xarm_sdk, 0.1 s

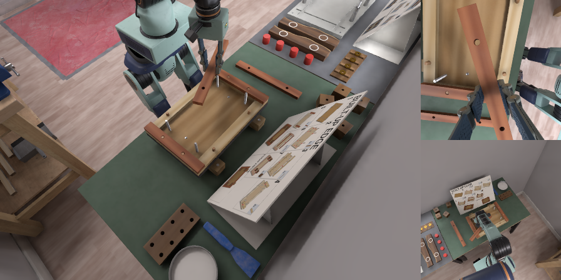R 336 -43 168, 0 1 -100, -92 -39 -1, 31. Base. Camera 734 -465 706, -35 34 -87, 75 66 -5
arm.set_servo_cartesian([336.5, -43.0, 168.1, -179.6, 0.3, -66.8])
arm.set_gripper_position(190)
base.move(0.0, 0.0, 0.0)

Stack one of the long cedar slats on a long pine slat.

arm.set_servo_cartesian([321.6, -88.7, 168.3, -180.0, -0.2, -75.8])
arm.set_gripper_position(0)
